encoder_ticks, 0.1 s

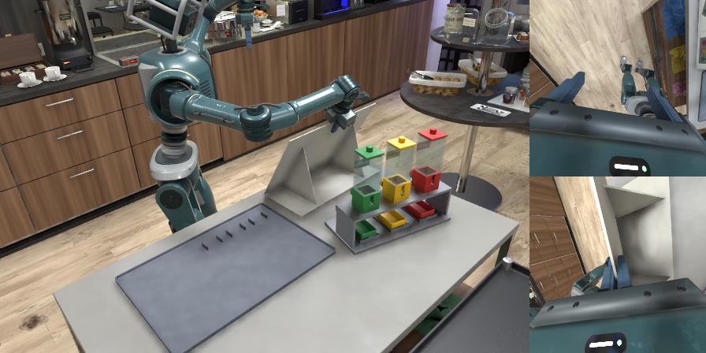R joints 84 41 -76 68 -67 87 -5, 556 -196 235, -7 54 -84, 51 -70 -49, 3. L joints 155 65 -115 116 -50 110 -127, 301 291 430, 0 0 -100, 0 -100 0, 110. Torso joints 493. Base. Camera 269 -1509 831, 3 86 -50, 100 -7 -6
3008,2519,1188,2826,1287,3042,1993,3,3817,2783,745,3364,1478,3305,597,110,493,0,0,2048

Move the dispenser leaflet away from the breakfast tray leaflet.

3000,2519,1188,2825,1287,3037,1988,0,3817,2784,745,3364,1478,3305,598,110,493,0,0,2048
